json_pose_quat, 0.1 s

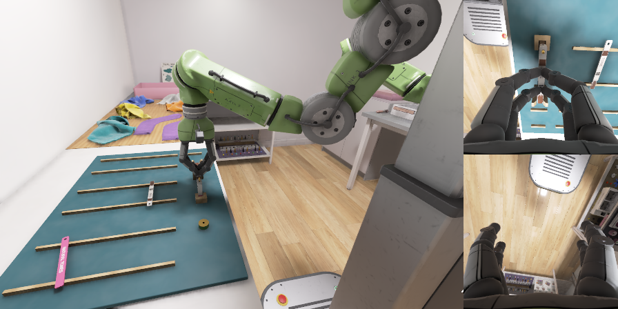R 332 -71 136, 0 0 -100, -28 96 0, 126, tips 18 -74 147, 18 74 147, -18 74 147, -18 -74 147. L 201 438 77, 0 0 -100, -4 100 0, 0, tips 18 7 145, 18 -6 145, -18 -7 146, -18 8 147. Base. Camera -317 451 370, 88 -18 -44, -19 -98 2
{"right": {"position": [0.332, -0.071, 0.136], "rotation": [0.001, 0.141, -0.990, -0.001], "gripper": 0.126, "thumb": [0.018, -0.074, 0.147], "index": [0.018, 0.074, 0.147], "middle": [-0.018, 0.074, 0.147], "ring": [-0.018, -0.074, 0.147]}, "left": {"position": [0.201, 0.438, 0.077], "rotation": [0.001, 0.019, -1.000, 0.001], "gripper": 0.000, "thumb": [0.018, 0.007, 0.145], "index": [0.018, -0.006, 0.145], "middle": [-0.018, -0.007, 0.146], "ring": [-0.018, 0.008, 0.147]}, "base": [0.000, 0.000, 0.000]}

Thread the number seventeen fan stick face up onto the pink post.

{"left": {"position": [0.202, 0.437, 0.075], "gripper": 0.005, "thumb": [0.018, 0.014, 0.146], "index": [0.018, -0.013, 0.146], "middle": [-0.018, -0.013, 0.146], "ring": [-0.018, 0.013, 0.147]}, "base": [0.000, 0.000, -0.001]}
